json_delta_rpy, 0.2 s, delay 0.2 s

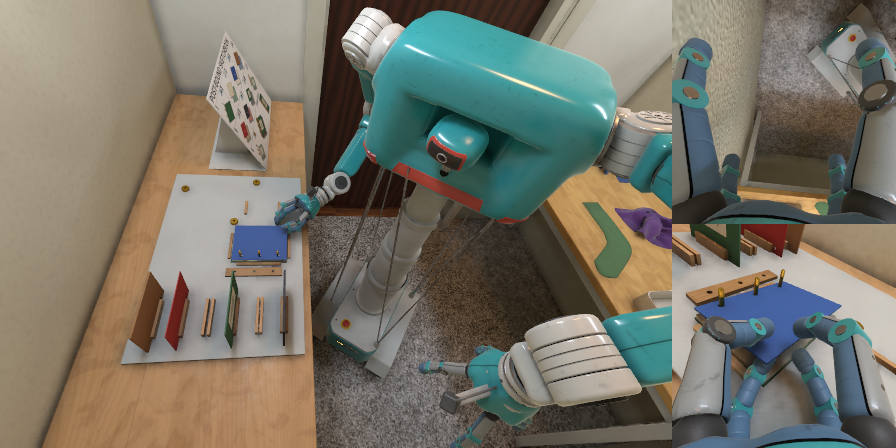R 268 -334 49, 92 -32 -21, -39 -77 -51, 25, tips 0 -19 122, 19 0 122, 0 19 122, -19 0 121. L 518 180 298, 0 0 -100, 0 -100 0, 126, tips 0 73 123, 73 0 123, 0 -73 123, -73 0 123. Base. Camera 714 -18 793, -57 -20 -79, -48 87 13

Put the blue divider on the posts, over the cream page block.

{"right": {"position": {"x": -9.7, "y": -7.5, "z": 19.7}, "rotation": {"roll": -0.4, "pitch": -0.3, "yaw": 0.5}, "grip": 0.24, "index": {"index_x": 0.9, "index_y": 0.0, "index_z": -0.1}, "ring": {"ring_x": 7.7, "ring_y": 0.0, "ring_z": -1.5}}}
